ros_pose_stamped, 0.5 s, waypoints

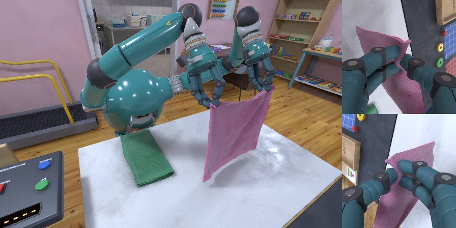R 619 44 1065, 60 0 -80, -76 -29 -57, 0, tips 0 -9 146, 12 6 147, -12 6 147. L 618 276 1066, 60 0 -80, 76 -29 57, 0, tips 0 9 147, 12 -6 147, -12 -6 147. Base. Camera 903 -248 1279, -72 42 -55, 48 88 3
right_pose: {position: {x: 0.6191, y: 0.0439, z: 1.0653}, orientation: {x: -0.763, y: 0.563, z: -0.253, w: 0.190}}
right_gripper: {position: 0.0000}
right_thumb: {thumb_x: 0.0000, thumb_y: -0.0090, thumb_z: 0.1464}
right_index: {index_x: 0.0115, index_y: 0.0061, index_z: 0.1467}
right_middle: {middle_x: -0.0115, middle_y: 0.0062, middle_z: 0.1468}
left_pose: {position: {x: 0.6178, y: 0.2760, z: 1.0657}, orientation: {x: 0.763, y: 0.563, z: 0.255, w: 0.188}}
left_gripper: {position: 0.0000}
left_thumb: {thumb_x: 0.0000, thumb_y: 0.0085, thumb_z: 0.1471}
left_index: {index_x: 0.0115, index_y: -0.0063, index_z: 0.1474}
left_middle: {middle_x: -0.0115, middle_y: -0.0059, middle_z: 0.1471}
base: {forward: 0.0000, left: 0.0000, turn_left: 0.000}

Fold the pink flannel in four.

right_pose: {position: {x: 0.5329, y: 0.0431, z: 1.0183}, orientation: {x: -0.774, y: 0.571, z: -0.220, w: 0.163}}
right_thumb: {thumb_x: 0.0000, thumb_y: 0.0135, thumb_z: 0.1340}
right_index: {index_x: 0.0115, index_y: -0.0101, index_z: 0.1385}
right_middle: {middle_x: -0.0115, middle_y: -0.0108, middle_z: 0.1384}
left_pose: {position: {x: 0.5314, y: 0.2765, z: 1.0184}, orientation: {x: 0.773, y: 0.572, z: 0.220, w: 0.162}}
left_gripper: {position: 0.0001}
left_thumb: {thumb_x: 0.0000, thumb_y: -0.0160, thumb_z: 0.1342}
left_index: {index_x: 0.0115, index_y: 0.0116, index_z: 0.1387}
left_middle: {middle_x: -0.0115, middle_y: 0.0098, middle_z: 0.1395}
base: {forward: -0.0001, left: 0.0001, turn_left: 0.000}
